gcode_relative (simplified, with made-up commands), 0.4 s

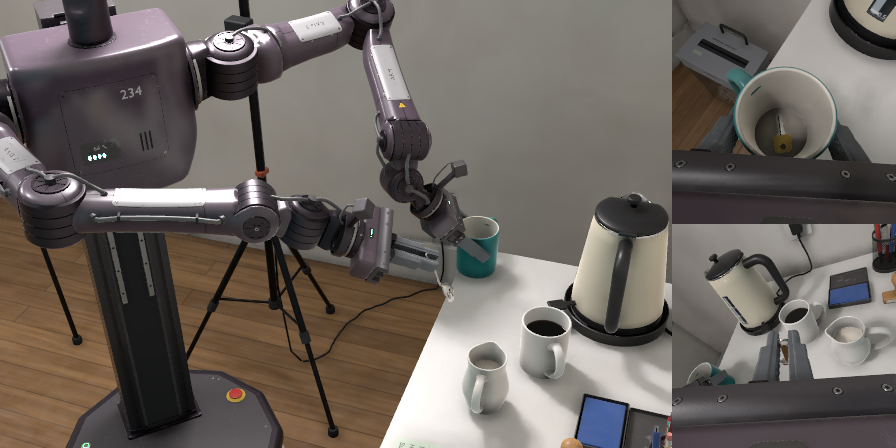R 546 376 1034, 34 85 -40, 80 -49 -34, 8. L 339 600 862, 25 66 -71, 93 -36 0, 77. Camera 1519 -176 1873, -76 31 -57, 41 91 -4

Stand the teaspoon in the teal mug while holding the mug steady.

T1 G91 G1 X0.0 Y0.0 Z0.0 A0.0 B0.0 C0.0 S0.1
T2 G91 G1 X0.3 Y0.3 Z6.0 A0.2 B-0.1 C0.0 S67.1
